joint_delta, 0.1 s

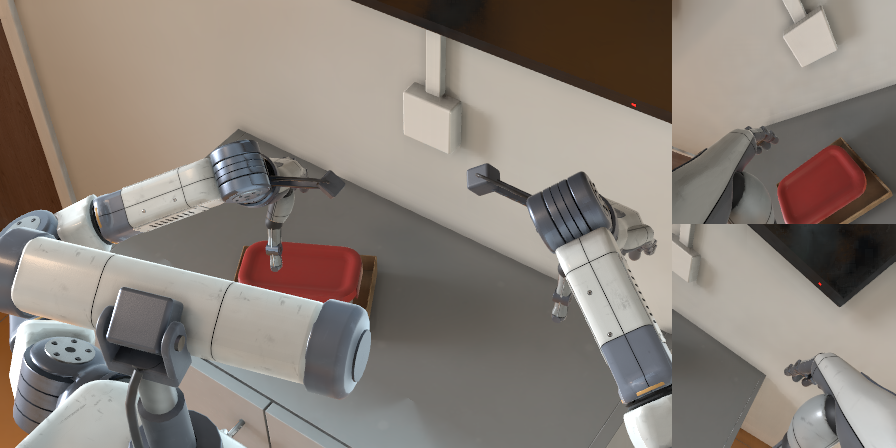R joints 96 42 -66 99 -112 95 -129, 507 -148 324, 0 0 -100, 100 0 0, 96, tips 15 -12 123, 21 106 124, 4 106 125, -13 107 122, -28 104 102. L joints 59 57 -49 113 44 -96 66, 484 261 185, 0 0 -100, -90 -44 0, 96, tips 15 24 116, 21 -118 117, 4 -119 118, -13 -119 114, -28 -116 93. Torso joints 569. Camera -264 -451 1247, 53 45 -72, 60 -80 -6

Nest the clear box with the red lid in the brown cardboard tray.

L502514512535519475512500t500500500i500500499m500500500r500500500
